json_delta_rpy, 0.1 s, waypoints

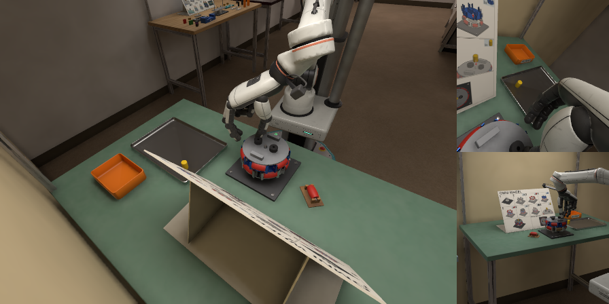R 618 -2 124, -1 0 -100, 30 -95 -1, 38, tips 14 34 177, 34 93 178, 9 93 178, -14 57 93, -30 55 84. Camera 1069 231 555, -59 -40 -71, -52 85 -5

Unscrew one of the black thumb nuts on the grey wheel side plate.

{"arm": {"position": {"x": 11.5, "y": -4.4, "z": 0.1}, "rotation": {"roll": -0.2, "pitch": -0.2, "yaw": -0.1}, "grip": 0.20, "thumb": {"thumb_x": 8.7, "thumb_y": 11.4, "thumb_z": -1.3}, "ring": {"ring_x": -0.1, "ring_y": 0.0, "ring_z": -0.6}, "little": {"little_x": -0.2, "little_y": 0.1, "little_z": -0.4}}}
